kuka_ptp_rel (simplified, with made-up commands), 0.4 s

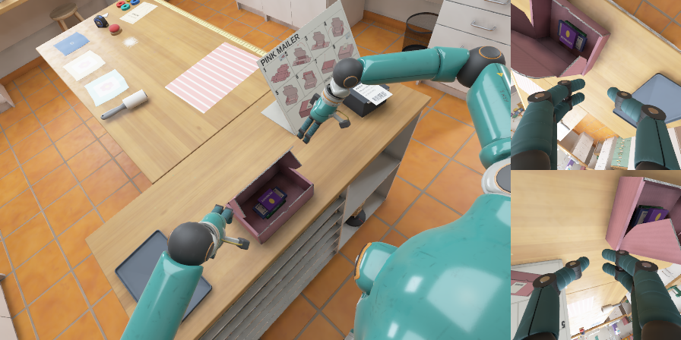R joints 83 75 -56 106 94 -68 -48, 538 -201 983, 28 35 -89, -18 93 31, 18, tips 0 -18 146, 12 17 146, -12 17 146. L joints 87 84 -50 127 91 -74 5, 460 189 1053, 39 -27 -88, -38 83 -42, 32, tips 0 26 145, 12 -23 146, -12 -24 147. Torso joints 451. Base. Camera 126 224 1697, 51 -26 -82, -66 -73 -18

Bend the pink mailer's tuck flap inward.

R: PTP_REL {A1 2.86, A2 -18.11, A3 0.33, A4 -31.65, A5 10.15, A6 -7.98, A7 -26.18}
R: GRIP(18.3)
L: PTP_REL {A1 -3.83, A2 3.17, A3 3.82, A4 -3.25, A5 11.24, A6 7.04, A7 2.81}
L: GRIP(32.4)
